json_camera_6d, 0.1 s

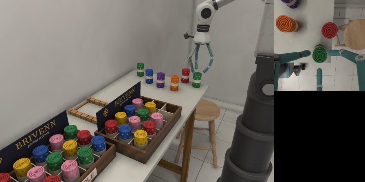R 327 -116 1145, 2 89 46, 87 -24 43, 54, tips 0 -33 199, 29 17 200, -29 17 200. Base. Camera 531, -2 -89 -46
{"arm": {"position": [0.327, -0.116, 1.145], "rotation": [-0.494, -0.396, 0.774, 0.869, -0.243, 0.431], "gripper": 0.054, "thumb": [0.000, -0.033, 0.199], "index": [0.029, 0.017, 0.200], "middle": [-0.029, 0.017, 0.200]}, "base": [0.000, 0.000, 0.000]}

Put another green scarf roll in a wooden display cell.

{"arm": {"position": [0.326, -0.114, 1.146], "rotation": [-0.494, -0.394, 0.775, 0.869, -0.242, 0.431], "gripper": 0.054, "thumb": [0.000, -0.032, 0.199], "index": [0.030, 0.017, 0.200], "middle": [-0.029, 0.017, 0.200]}, "base": [0.000, 0.000, 0.000]}
